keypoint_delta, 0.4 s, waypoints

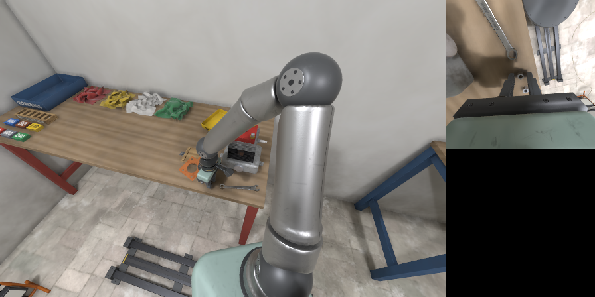R -52 658 389, 0 100 0, -45 0 -89, 26. Head -10 48. Camera 680, 0 75 66, 100 0 0

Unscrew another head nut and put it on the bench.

R507375508514500491486500513 E499500
